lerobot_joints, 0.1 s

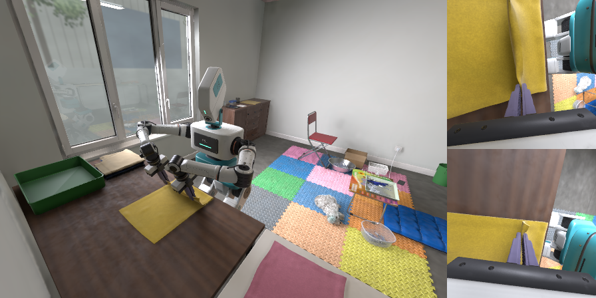R joints 102 28 -99 95 -62 94 -25, 380 -103 823, -34 0 -94, -94 -1 34, 5. L joints 92 32 -86 97 -69 102 -21, 379 123 823, -34 -1 -94, -94 -1 34, 5. Torso joints 206. Base. Camera 925 735 1478, -73 -55 -41, -62 79 3
{"right_j1.pos": 101.5, "right_j2.pos": 27.8, "right_j3.pos": -98.9, "right_j4.pos": 94.7, "right_j5.pos": -61.8, "right_j6.pos": 94.2, "right_j7.pos": -24.8, "right_grip.pos": 4, "left_j1.pos": 91.9, "left_j2.pos": 31.7, "left_j3.pos": -86.2, "left_j4.pos": 96.8, "left_j5.pos": -69.1, "left_j6.pos": 102.3, "left_j7.pos": -21.3, "left_grip.pos": 4, "t1.pos": 206.2, "forward.pos": 0.0, "left.pos": 0.0, "turn_left.pos": 0.0}

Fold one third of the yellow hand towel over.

{"right_j1.pos": 99.9, "right_j2.pos": 25.7, "right_j3.pos": -99.3, "right_j4.pos": 89.3, "right_j5.pos": -61.1, "right_j6.pos": 96.0, "right_j7.pos": -27.7, "right_grip.pos": 4, "left_j1.pos": 91.3, "left_j2.pos": 29.8, "left_j3.pos": -87.2, "left_j4.pos": 91.6, "left_j5.pos": -68.6, "left_j6.pos": 103.4, "left_j7.pos": -24.4, "left_grip.pos": 5, "t1.pos": 204.6, "forward.pos": 0.0, "left.pos": 0.0, "turn_left.pos": 0.0}
